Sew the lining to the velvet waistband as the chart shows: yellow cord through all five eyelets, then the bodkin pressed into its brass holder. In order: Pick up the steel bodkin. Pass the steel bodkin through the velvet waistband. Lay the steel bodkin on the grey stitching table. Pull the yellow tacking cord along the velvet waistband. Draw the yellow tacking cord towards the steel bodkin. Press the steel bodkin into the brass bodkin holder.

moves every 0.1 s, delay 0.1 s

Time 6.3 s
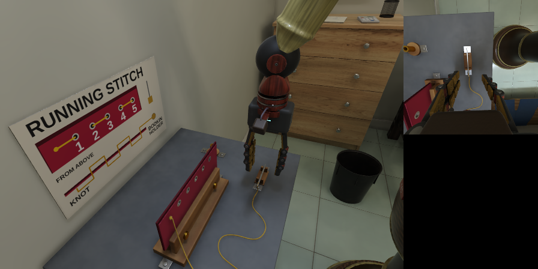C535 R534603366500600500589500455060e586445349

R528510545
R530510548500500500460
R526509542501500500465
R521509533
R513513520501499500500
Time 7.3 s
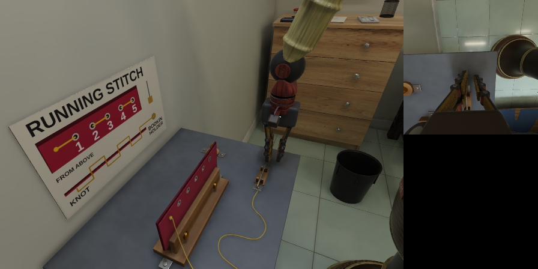C535 R548618390500600500590500456017e587454367

R494498486
R496498488
hold
hold
R502493502
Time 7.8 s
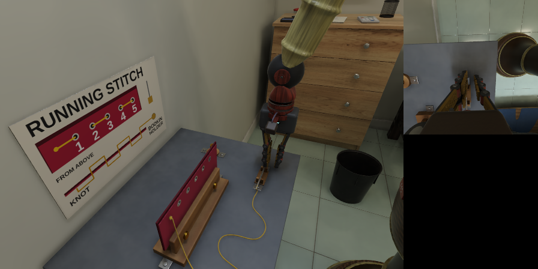C535 R546618385500600500590500456017e585454364

R502487502
R501480502
R500479499
R495483492
R488491482
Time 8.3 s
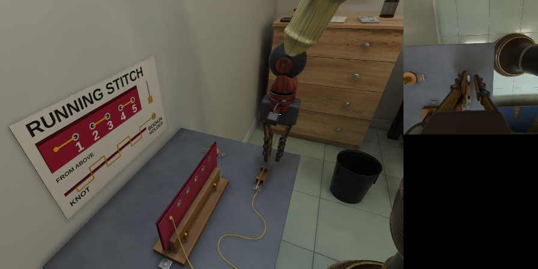C535 R545610385500600500590500456017e589448362

R480497469
R474498460
R474498459
R477498464
R484501473
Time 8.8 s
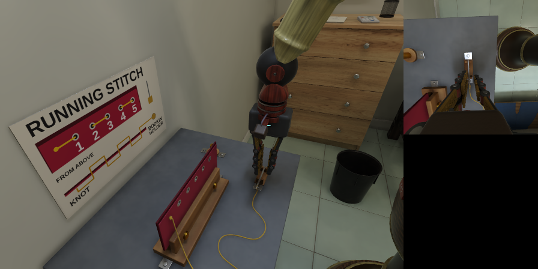C535 R534610368500600501590500456017e584449353

R489505482
R495513493
R500519500
R503518504
R503512503
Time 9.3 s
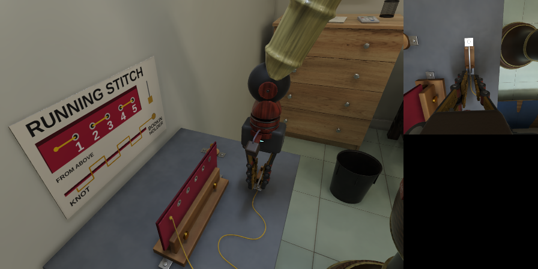C535 R530616362501600500590499456017e579453349

R502504502
hold
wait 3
R501499500500500500483
hold
R501498500
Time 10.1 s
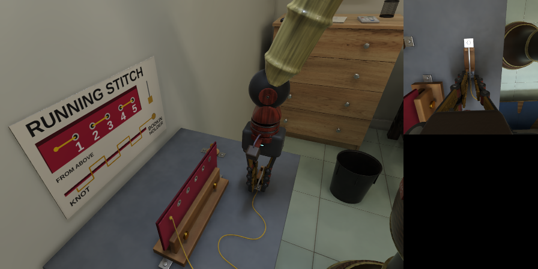C535 R531618363500600500590500456017e577456350

hold
hold
hold
hold
hold
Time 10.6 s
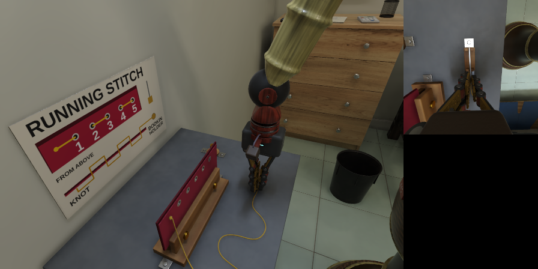C535 R530618363500600500590500456004e577456350

hold
hold
hold
hold
R502492500
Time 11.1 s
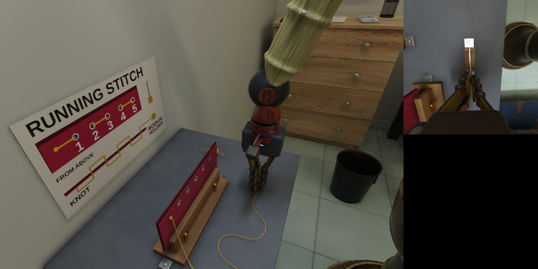C535 R530618363500600500590500456003e577456350

R501483499
R500469497500499500500
R497457493500496500500
R493449483500491500500
R488445473500486500500
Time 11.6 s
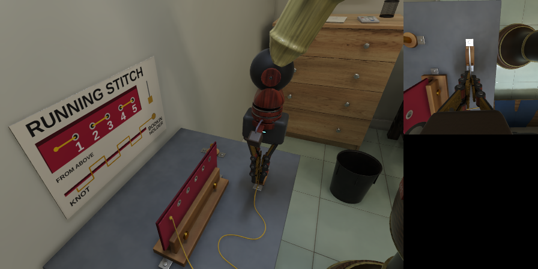C535 R529603360499600500592501461003e585445345

R485442466500482499500
R483440463500480499500
R483438461499479499500
R482438461499479500500
R481440459499478500500
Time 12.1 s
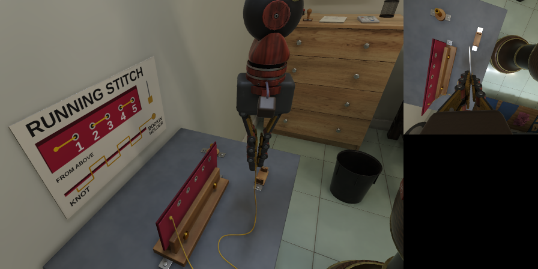C535 R522577343500600501599500490003e594434335

R480443457499478499500
R478449452499477499500
R473455447499476500500
R471465442499475500500
R469474439499475500500
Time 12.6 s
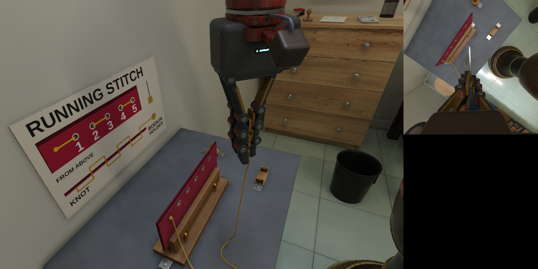C535 R510550316500600501594500533003e600427323

R468483438499475500500
R468490439499476500500
R472498446499477500500
R477505456499479501500
R484515469499482501500
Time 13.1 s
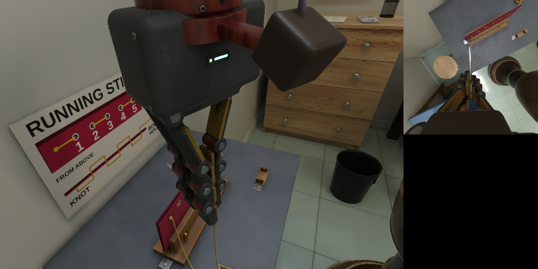C535 R495547288501600501574499567003e588435311

R491525482499484501500
R498539496499485501500
R503550508499486501500
R509559519499487501500
R512563526500489501500
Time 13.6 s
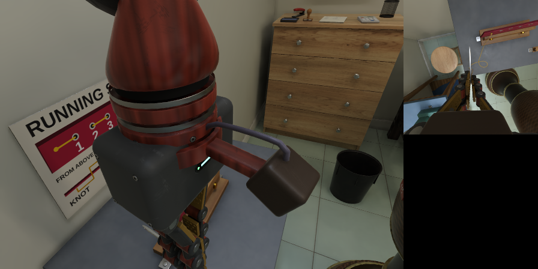C535 R493568286500600500554500584003e580443309

R516558535500491501500
R518548543500493501500
R519533550500495501500
R519523551
R516514545
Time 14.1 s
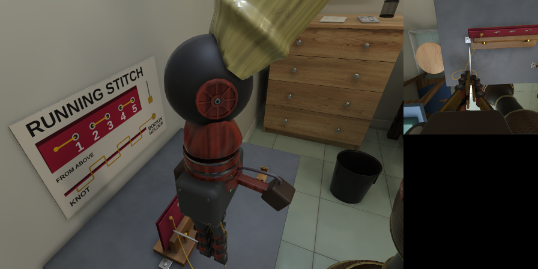C535 R500590305500600500545501589003e577448315

R513509536
R509504525
R506502516
R503500507
hold
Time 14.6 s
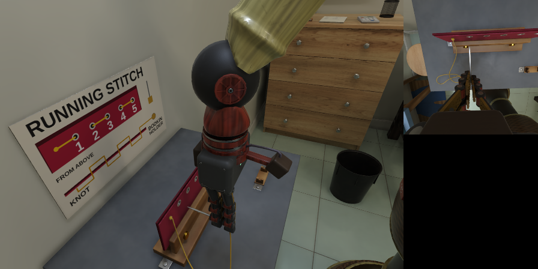C535 R504594319500600500545500589003e577448323

hold
hold
hold
hold
R497497503500499500500
R493496505
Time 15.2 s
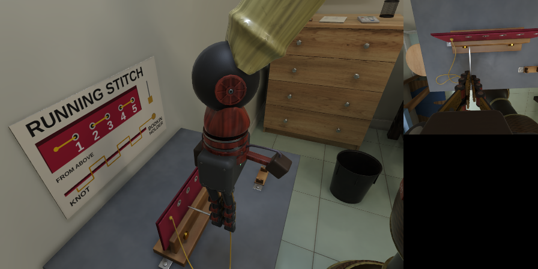C535 R504594320500600500544500590003e577448324

R489497507499499500500
R487498508
R484498509500499500500
R482498510
R480499511
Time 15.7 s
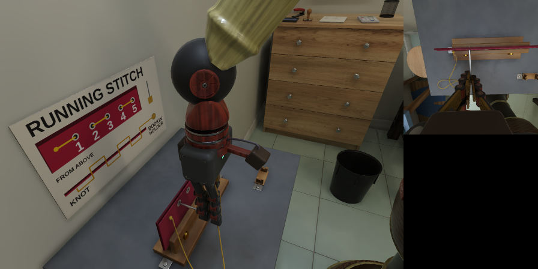C535 R497594323501600500543500590003e574451325

R478499512
R482498510
R488499507
R495499503
hold
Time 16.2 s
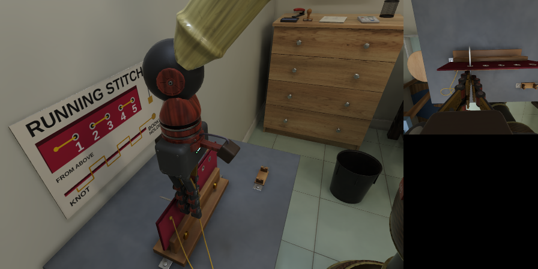C535 R488594327501600500543500590003e569456328

hold
hold
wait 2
R501498501500500500510
hold
hold
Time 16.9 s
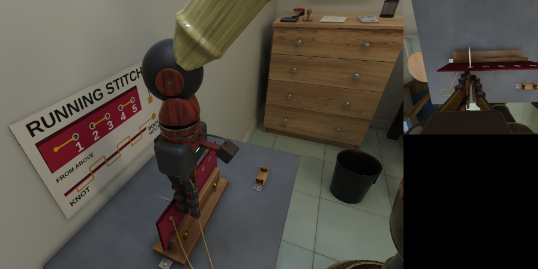C535 R488594328500600500543500590003e568456328

R502498500
hold
hold
R501495500
R501490500
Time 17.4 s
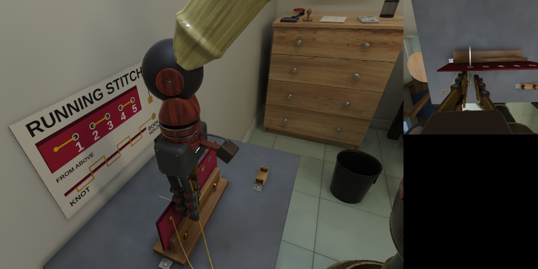C535 R488594328500600500543500590016e568456328

R501482500
R501474500
R497472502
R492478506
R483487510500501500500
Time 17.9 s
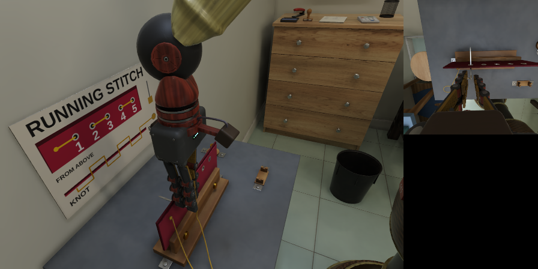C535 R487584328500600500543500590016e571452328

R474494514
R471499516
R474503515
R482507510
R491513505
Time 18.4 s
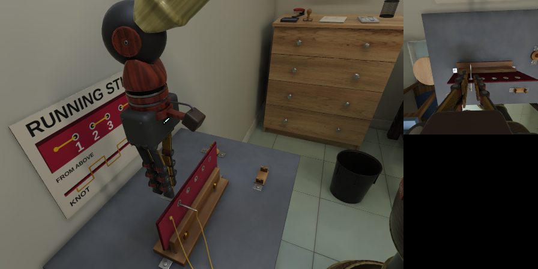C535 R475583334501600500544500590016e565458331

R498515502
R501514501
R501507501
hold
hold
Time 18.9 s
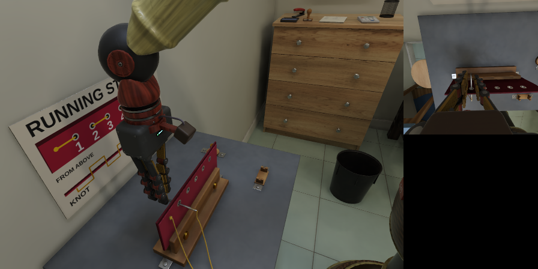C535 R472590335500600500544500590016e561464332

hold
hold
hold
R501503500
R502507501
R502509501500501500500
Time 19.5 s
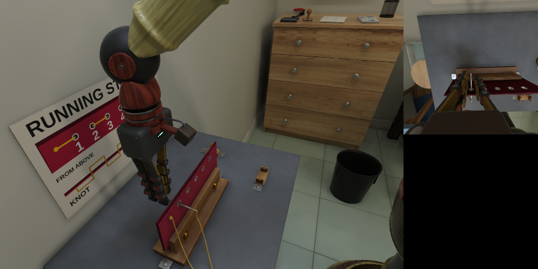C535 R472592335500600500544500590016e561465332

R501506501
R502503500
R502500500
hold
R501497500500500500484
hold
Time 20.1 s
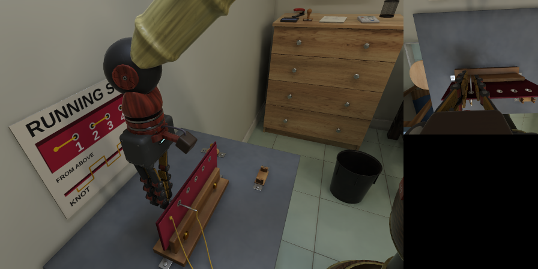C535 R472594335500600500545500590016e560466332

hold
hold
hold
hold
hold
hold
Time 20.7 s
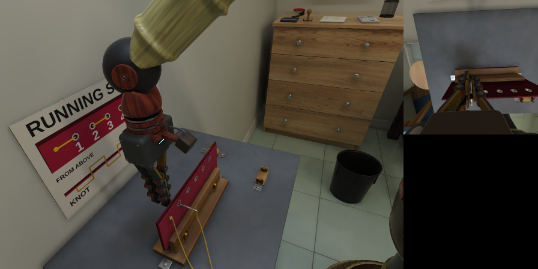C535 R472594335500600500545500590003e560466332

hold
hold
hold
hold
R497498503
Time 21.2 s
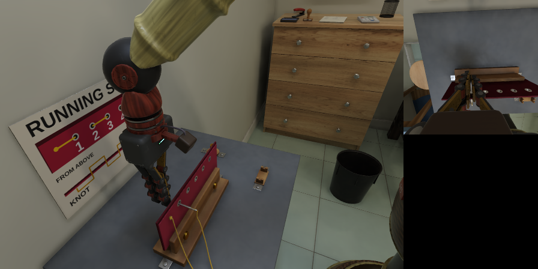C535 R472594335500600500545500590002e560466332

R490497506500501501500
R479497511
R472497515499502500500
R473497517
R481498518
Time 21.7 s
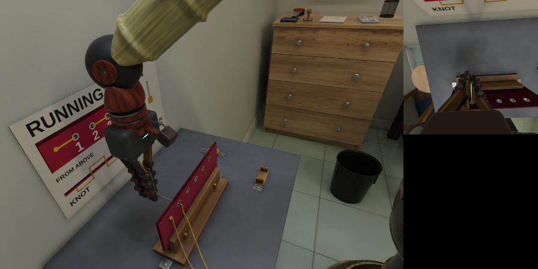C535 R462594341501600499547500589002e554475335

R494497520
R505497522
R511496519
R514498513
R514498504501500500500
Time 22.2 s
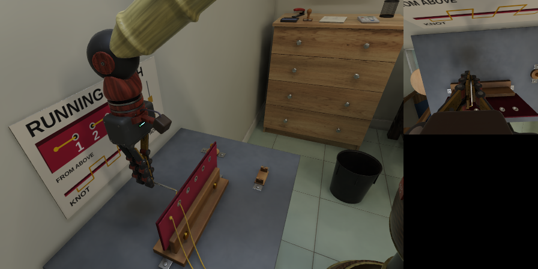C535 R462593350500600499547501589002e555474339

R514499498
R511497495
R510498496
R506498498
hold
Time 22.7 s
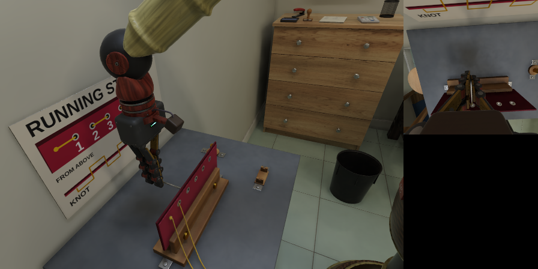C535 R467594349500600500546500589002e557471339

hold
hold
hold
R507497497
R513498494
R521498490
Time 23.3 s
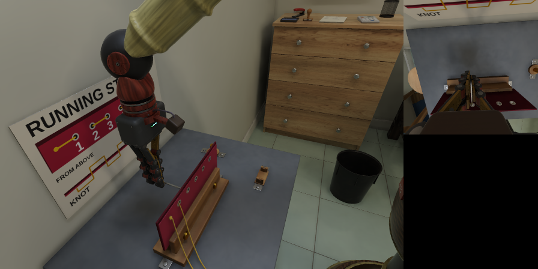C535 R468594348500600500546500589002e559469338

R524498489
R521498491
R514499494
R507500497
hold
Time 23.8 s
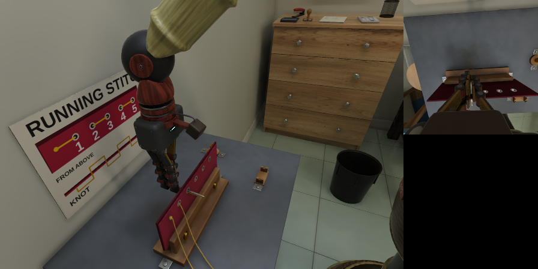C535 R477594344500600500546500589002e563463336

hold
hold
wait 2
R502498500500500500510
hold
hold
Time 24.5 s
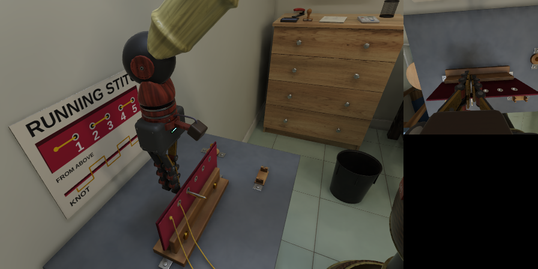C535 R477594344500600500546500589002e563463336

hold
hold
hold
R501497500
R501492500
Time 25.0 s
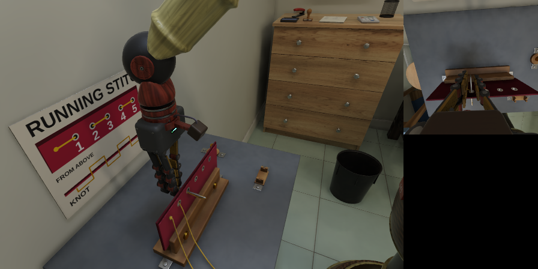C535 R477594344500600500546500589016e563463336

R501486500
R502477500
R503472500
R507474497
R515482494500499500500
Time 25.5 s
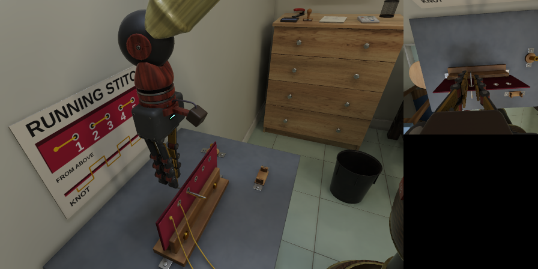C535 R478584343500600500546500589016e566457335

R525491489
R531495486500498500500
R531500485
R526504488
R516511493
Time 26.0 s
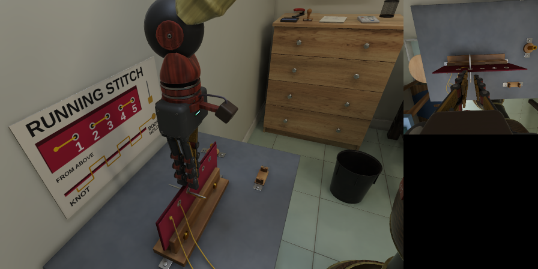C535 R491583337500600500544500590016e574449332

R509517497
R504516499
R502511500
hold
hold
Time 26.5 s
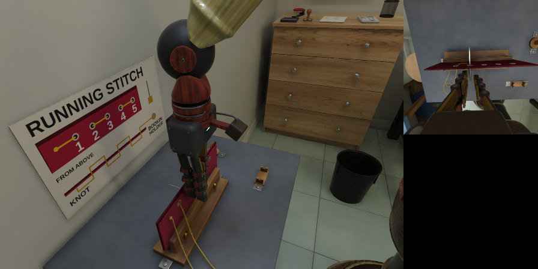C535 R492591336500600500544500590016e572452332

R502497500
hold
hold
hold
R501503500
R501507499
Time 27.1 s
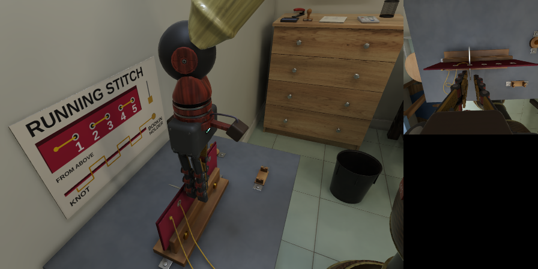C535 R493591336500600500544500590016e572452332

R501509499
R501507499500499501500
hold
R502500500
hold
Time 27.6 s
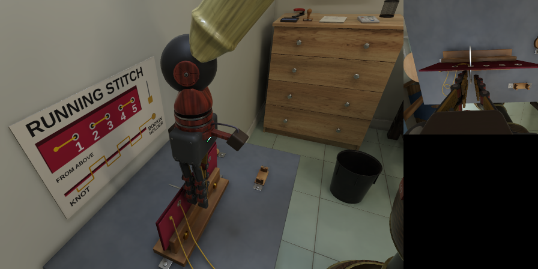C535 R493594336500600500544500590016e571454332

R501498500500501500484
hold
hold
hold
hold
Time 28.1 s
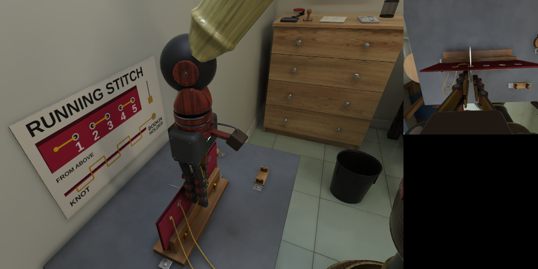C535 R492594335500600500544500590004e571454332

hold
hold
hold
hold
hold
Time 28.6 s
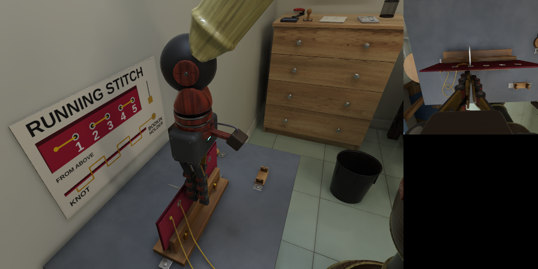C535 R492594335500600500545500590003e571454332

hold
R508498498
R515498495500499501500
R527497489
R535496485500500501500
R536496486
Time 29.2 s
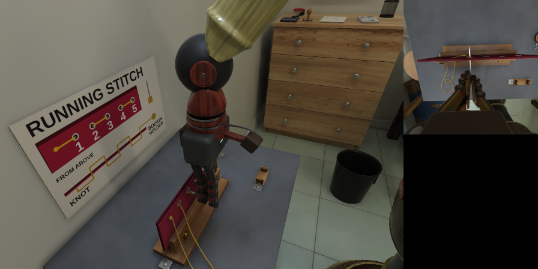C535 R499594333499600500544500590003e574451331

R530497493
R522498506
R517499518
R512499520
R508499515
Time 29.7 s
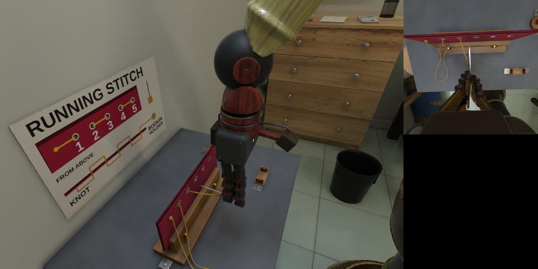C535 R511594334499600500544501590003e581445331

R504498507
hold
hold
hold
hold
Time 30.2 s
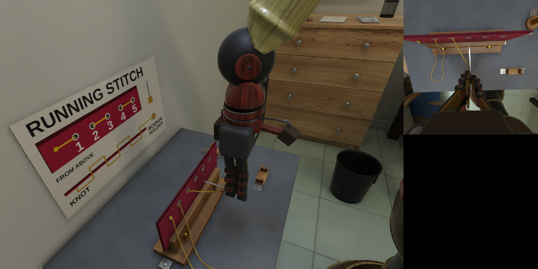C535 R512594337499600500544500590003e582445332

hold
R498498502
R493498504500499500500
R489498506
R487498507
R485498509
R483498510
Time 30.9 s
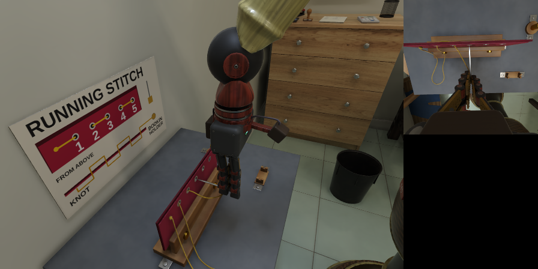C535 R507594339499600500543500590003e579447334

R480499511
R478499511
R483500510
R489499507
R496498503
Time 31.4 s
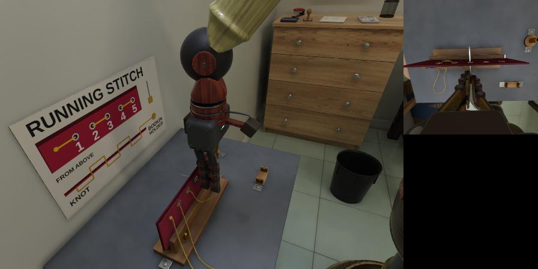C535 R497594344499600500543500590003e573452336

R500497501
hold
hold
hold
R501499500500500500510
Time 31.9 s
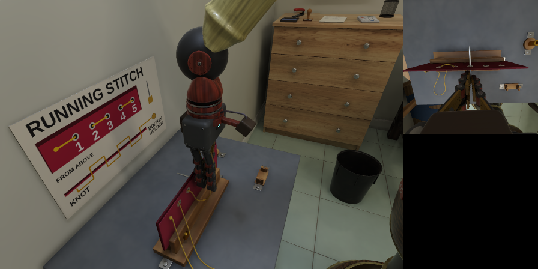C535 R497594344499600500543500590003e573452336

hold
hold
hold
hold
hold
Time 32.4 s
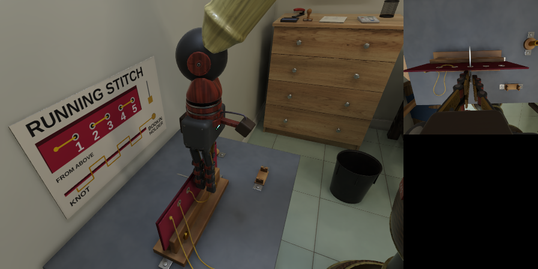C535 R497594344499600500543500590012e573452336

R501497501
R501493501
R501486501
R501478500
R500472501
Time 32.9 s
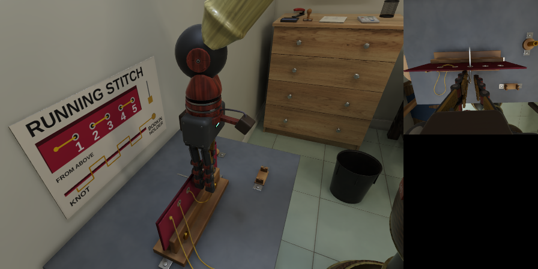C535 R497591345499600500543500590016e575450336

R495474503
R488482507
R478491512
R471497516500501499500
R472501515
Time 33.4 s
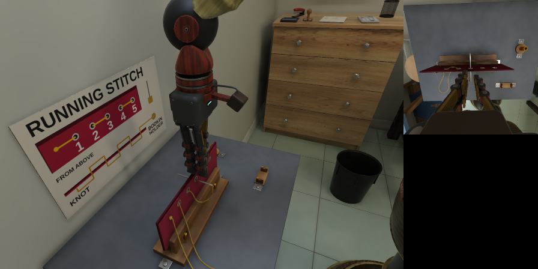C535 R492583347499600500543500590016e575449337

R477504512
R487510508
R495515505
R500515502
R501511500
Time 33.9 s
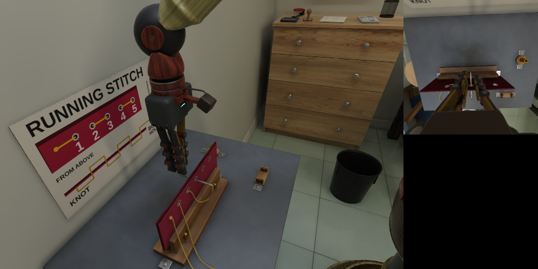C535 R481588352500600500544500590016e567458340

hold
hold
R501498501
hold
hold
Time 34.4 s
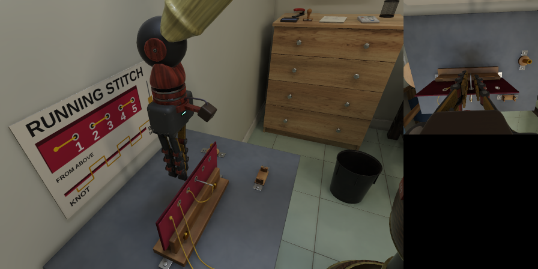C535 R481591352500600500544500590016e566459340

hold
hold
R501502500
R501506499
R502509499
R501507500499500500500
